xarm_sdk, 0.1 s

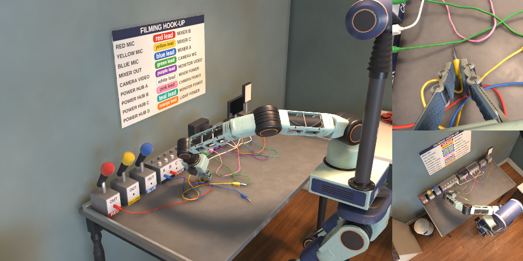R 560 201 24, 12 -63 -77, -98 -18 0, 12. Base. Camera -370 1453 899, 57 -73 -39, -79 -61 -3
arm.set_servo_cartesian([559.9, 201.2, 23.9, 180.0, -39.9, -79.6])
arm.set_gripper_position(77)
base.move(0.0, 0.0, 0.0)

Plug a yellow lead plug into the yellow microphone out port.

arm.set_servo_cartesian([561.2, 206.5, 42.0, 180.3, -39.8, -78.5])
arm.set_gripper_position(0)
base.move(0.2, 0.0, 0.0)
